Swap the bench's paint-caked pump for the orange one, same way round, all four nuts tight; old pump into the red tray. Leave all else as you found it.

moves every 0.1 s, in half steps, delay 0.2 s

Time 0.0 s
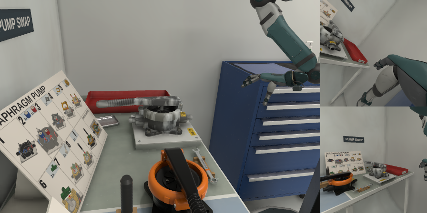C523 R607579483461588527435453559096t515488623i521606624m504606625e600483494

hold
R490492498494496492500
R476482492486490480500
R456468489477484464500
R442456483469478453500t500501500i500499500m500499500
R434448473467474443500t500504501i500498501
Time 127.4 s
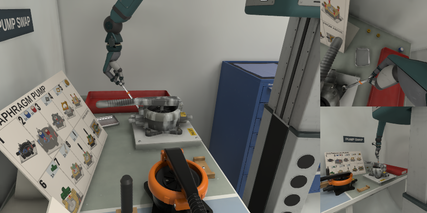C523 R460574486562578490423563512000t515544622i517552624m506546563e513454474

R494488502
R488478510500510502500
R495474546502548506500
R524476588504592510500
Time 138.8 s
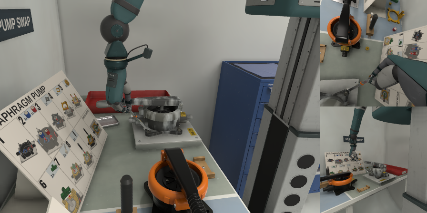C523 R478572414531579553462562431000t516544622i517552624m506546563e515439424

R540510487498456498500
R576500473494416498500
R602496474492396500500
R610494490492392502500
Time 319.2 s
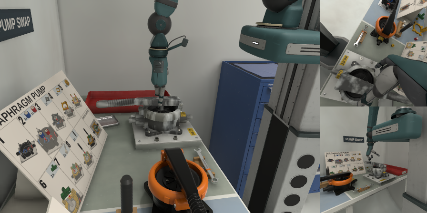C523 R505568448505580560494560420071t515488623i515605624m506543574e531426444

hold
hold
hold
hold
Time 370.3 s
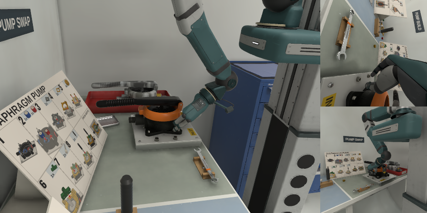C523 R521598435451580535440498420011t515528625i515565626m507543574e513478428

hold
hold
R496516502502500500500
R494532504
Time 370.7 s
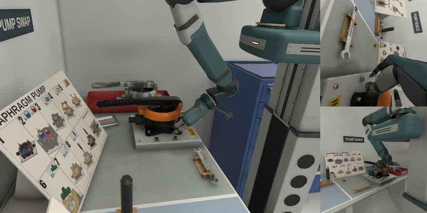C523 R521601435450579534439496421011t515528625i515565626m507543574e513485429

R494534502
R496528502
R498516500
R500506500500500500500
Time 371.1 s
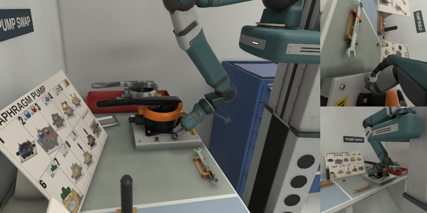C523 R520606435450579535439497421011t515528625i515565626m507543574e513489429

hold
R500502500t502499500
Rt502502500i500498500
hold
R502504498t502505500i500494500
Rt502505500i501494500
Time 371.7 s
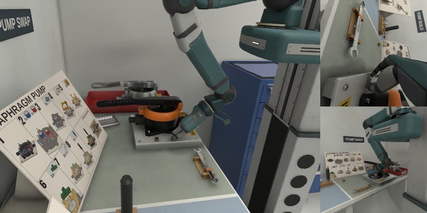C523 R520608436449579535439497421010t514529624i515565626m507543574e513491430

Rt502505500i501493500
Rt502505500i501492499
Rt501505500i501491499
Rt501505500i501490499
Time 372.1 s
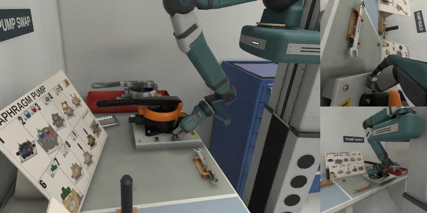C523 R520608435449579535439496421004t514534624i515561627m507543574e513491430

Rt502504499i502492498
Rt502507497i502488496m500500498
Rt503511496i503485494m500500497
Rm500500497
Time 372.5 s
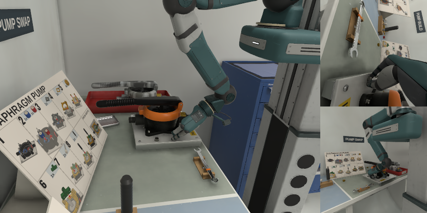C523 R520607435449579535439496421002t514535625i515559627m506543574e513492429

Rt502511497i503485495m500500497
Rm500500497
hold
Rm500500497
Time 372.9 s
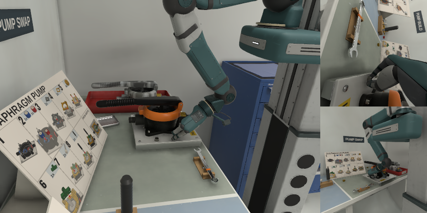C523 R520607435449578535439496421000t514536624i516558626m507544571e513492429

hold
Rm500500497
hold
Rm500500497
R500502502
R500498502
R500496502m500501498
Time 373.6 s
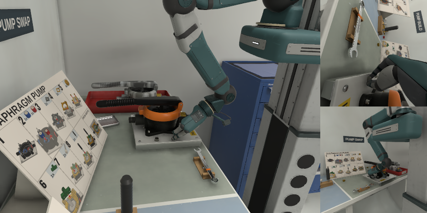C523 R520607435449578535439496421000t514536624i516559627m507544566e513492429

R500494500
Rt502508498i501489497
Rt502506499i500492498m500500501
Rm500500502
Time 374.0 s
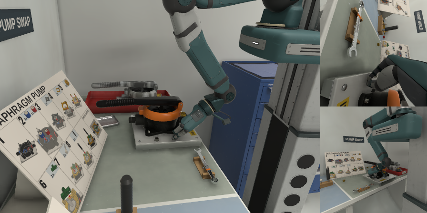C523 R520607436449579535439496421001t514535625i517558626m507545563e513490430

Rt501507498m500500503
R500498502i501493498
R504484506500502500500
R508470514500504500500
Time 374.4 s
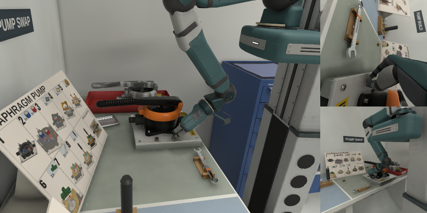C523 R520606435450579535439497421003t515534625i516557627m507545565e513490430

R521470534500512500500
R527480552500518500500
R519494550500518500500t501508498m500499501
R503502538500514502500
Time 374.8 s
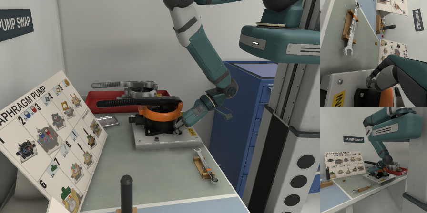C523 R522602439451579537436497423002t515534625i516558627m507545566e512487433

R496504520
R498502508502502500500
R500500502
hold
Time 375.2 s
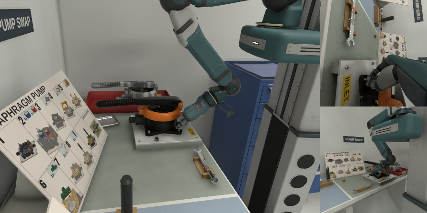C523 R524601447454579542429496430002t515534625i516558627m507544567e511489441

hold
R498504500
R498508498498502500500
R500510498
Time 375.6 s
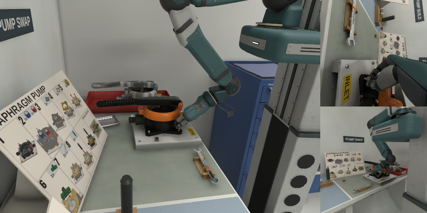C523 R524601447455579542429497430002t515534625i516558627m507544567e511489441

R500510500
hold
Rt502509497i501492497
R500498500t502510497i501491497m500501499
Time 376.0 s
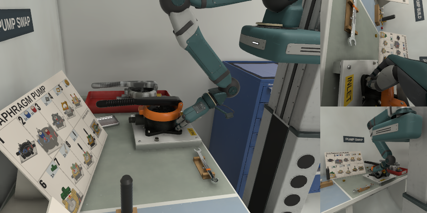C523 R524603447455579542428496430002t514534625i516557627m507544567e511491441

R500494500t502511497i501490497m500501498
R500488498t502512496i502489496
R500484498t502511497i502490497m500500498
R500488500t502512496i502489496m500500498
Rt501503499i501495498m500500499
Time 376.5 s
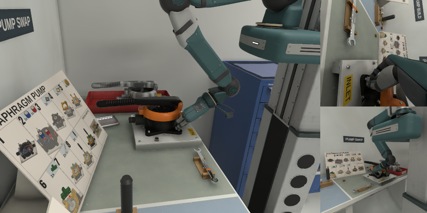C523 R524603447455579542428496430002t515534625i516557626m507545565e511490441

Rt501503499i501494498
Rt500500502i500500501m499499511
R502496498t500491501i499506501m500499507
R506476494500496498500t500491501i498512501m500500506
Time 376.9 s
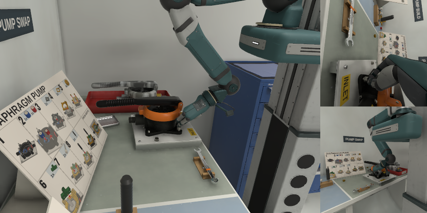C523 R524601447455579542428496430000t515540623i517551624m507545564e511488441

R506458486504490492500t500496500i499507500m500500503
R491462470520472472500t500494500i499510500m500500502
R475476456535454453500m500500502
R467484449545440443500m500500501
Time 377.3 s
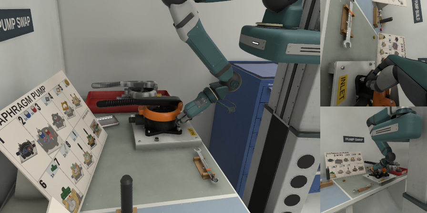C523 R525596445456580541431498428005t515532624i516560626m506544572e511483439

R465490449545436441500
R465492451541434439500
R463494453537434437500
R461498457533434435500
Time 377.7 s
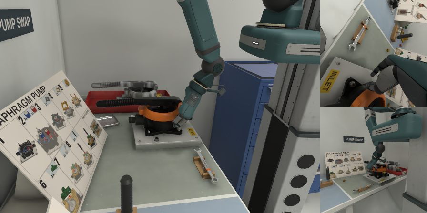C523 R519593437466580549469540414011t515529624i515565625m506544574e518453430

R459504463529436431500
R457512471525440426500
R454518479519444422500
R452524489513450420500
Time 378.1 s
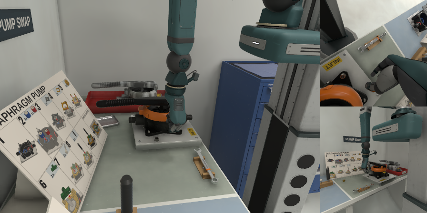C523 R513593429475580555523560424011t515528624i515565625m506544574e523446424

R452526493507458420500
R460528497503468428500
R468530499499476440500
R476532498497482448500
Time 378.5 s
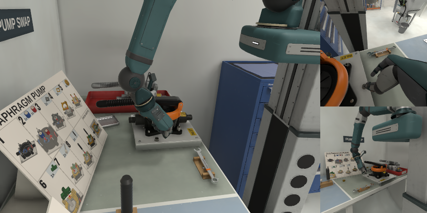C523 R503597426501580559582533453011t515528624i515565625m506544574e516469421

R488532500497488466500
R500528502500496486500
R504518502
R504508502500500500500
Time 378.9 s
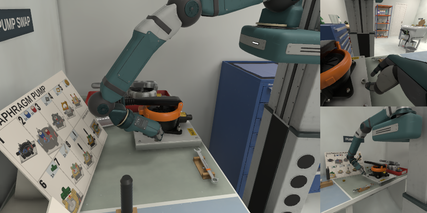C523 R499602426521577560593502464011t515528624i515565625m506544574e517499423

hold
hold
R506506514498500500500
R510510526494502498500
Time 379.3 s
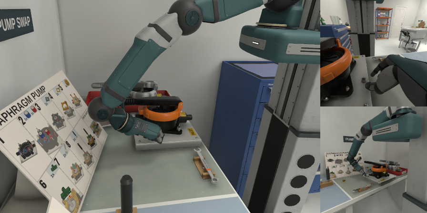C523 R499605426523577560594499465011t515528624i515565625m506544574e517503423

R511514530494502498500
R508514524496502498500
R506510514
hold
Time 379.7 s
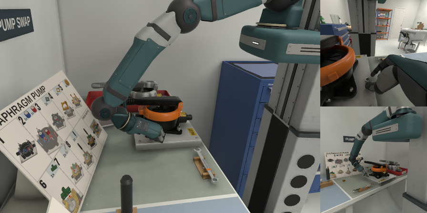C523 R501607430525578557593497464011t515528624i515565625m506544574e516502426

hold
R502506504i500499500
R502506506t498504499i500495499m500500499
Rt499508498i501492498m500500497
Rt499510498i501490497
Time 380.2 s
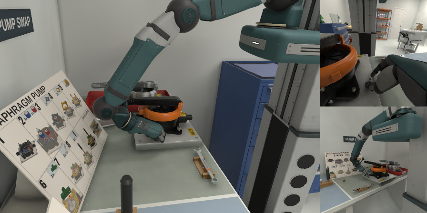C523 R501607431525579556593497463011t517529624i515565625m506544574e516502427

Rm500500497
R502504502500500500500m500500497
Ri501495499m500500497
Rt498506499i501494499m500500497
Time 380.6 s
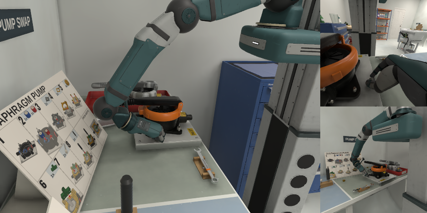C523 R501608432525579556593497463002t518535623i516559624m507544571e516502427

Rt498506498m500500497
Rt498507498i501493498m500500497
hold
Rm500500497
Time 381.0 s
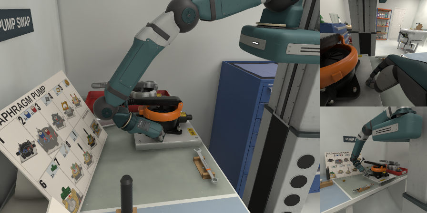C523 R501608432525579556593497463002t518535623i516559624m507544568e516502427

hold
R500502500
R500498500m500501498
R500494500
R500494500t499506499i501495499
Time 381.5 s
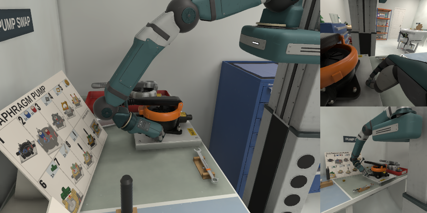C523 R501608432525579556593497463002t518535623i516559624m507544564e516502427

R500496500t500502500i500498500m500500501
Rt501501500i500499500m500500502
Rm500499503
Rt501503499i500496499
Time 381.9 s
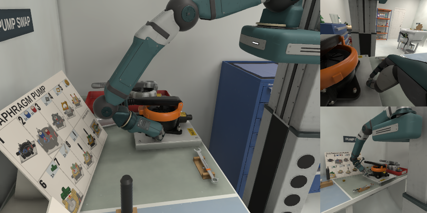C523 R501607432525579556593497463002t516535624i516559625m507545562e515500427

Rm500500502
hold
Ri500497499
R502500500m500500501
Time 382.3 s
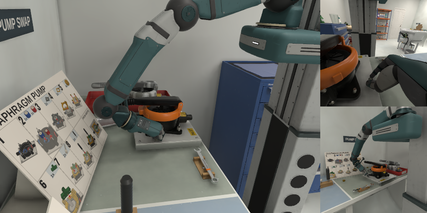C523 R501607432525579556593497463002t516534624i516559625m507544565e515500427

hold
hold
hold
R496484506
R488468512500504500500
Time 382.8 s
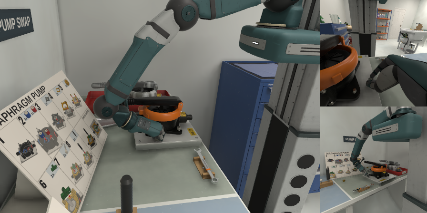C523 R502607432525579556593497463003t516535624i516559625m507544566e515500427

R466466527500510500500
R453478541500514498500
R463494543500514500500
R485504534500510500500t502504499i501496499
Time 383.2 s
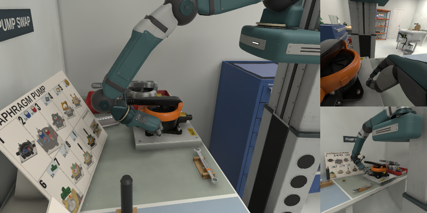C523 R499602434527579555592497460003t516535624i516559625m507544566e514497429

R498504516i500497499
hold
hold
Rt500503499
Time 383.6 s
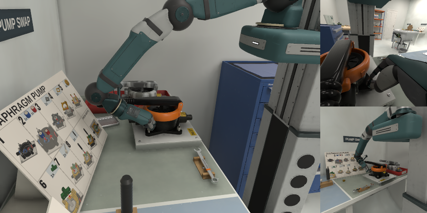C523 R494601442531579553588496453002t517535624i516559625m507544566e513501436

hold
R500504500
R500508498
R500510498502500500500
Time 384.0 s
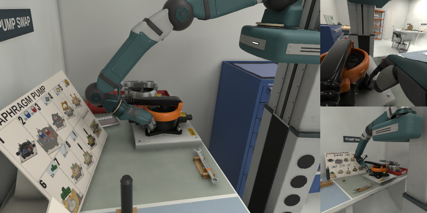C523 R494602441531579553588496453002t518535624i516559625m507544567e513501436

R500510500
R500508500
Rt498505499i501496499
R500498500t498507499i501496499m500500499
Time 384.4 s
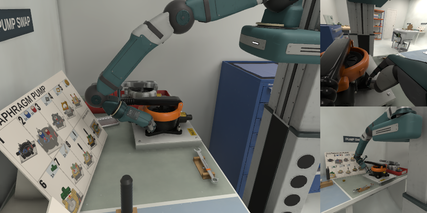C523 R494603441531578553588497453003t518534624i516559625m507544567e514504436

R500492500t498508498i501495499m500500498
R502486500t499509497i501494498m500500497
R502484500t500510497i501493498m500501498
R500488500t501511497m500501498
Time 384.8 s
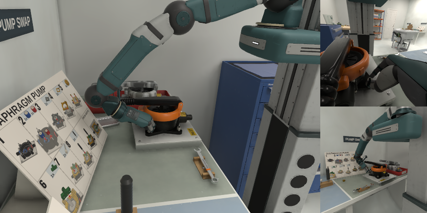C523 R494603441531579553588497453003t517533624i516558625m507544566e514504436

R500496500500500500500t500504499i500499500
Rt500504499i500499500
Rt500504499i500498499
hold
